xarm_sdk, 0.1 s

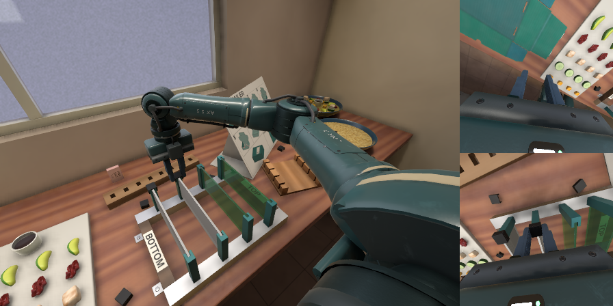R 510 -172 125, -8 0 -100, -3 -100 0, 23. L 340 417 218, 0 0 -100, 30 -95 0, 35. Base. Camera 96 -52 495, 65 -48 -59, -60 -80 0
right.set_servo_cartesian([510.4, -172.4, 124.7, -179.9, 4.6, -1.6])
right.set_gripper_position(175)
left.set_servo_cartesian([339.8, 417.5, 217.8, -179.9, -0.2, 17.4])
left.set_gripper_position(267)
base.move(0.0, 0.0, 0.0)

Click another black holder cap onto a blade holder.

right.set_servo_cartesian([510.6, -173.1, 109.2, -180.0, 5.2, -1.6])
right.set_gripper_position(3)
left.set_servo_cartesian([341.9, 417.1, 217.1, -179.8, 0.0, 17.4])
base.move(0.2, 0.2, 0.0)
